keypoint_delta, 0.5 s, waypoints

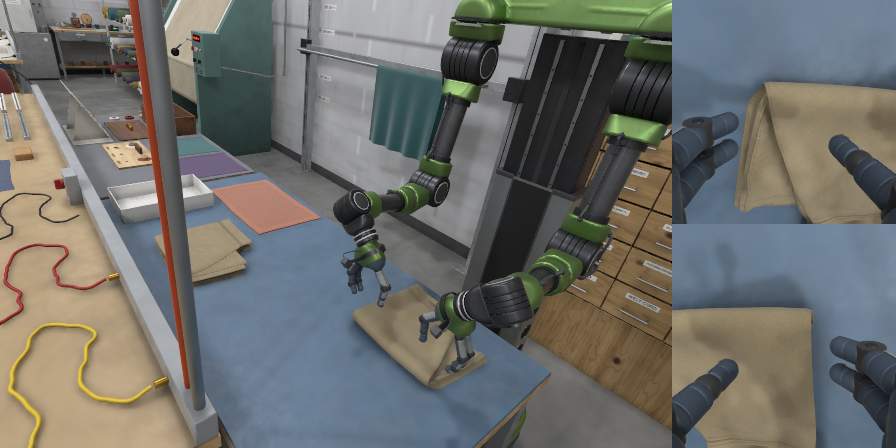R 141 642 819, 9 99 -11, -62 14 77, 70, tips 0 -44 145, 12 43 146, -12 43 146. L 285 643 636, -9 99 10, -62 -13 77, 69, tips 0 44 145, 12 -42 146, -12 -43 147. Base. Camera 737, 4 47 88, 100 -8 0

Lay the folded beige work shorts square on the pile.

R507571495499502499496499508t500500500i500500500m500500500 L506571495501501503505500495t500500500i500500500m500500500 B500500500
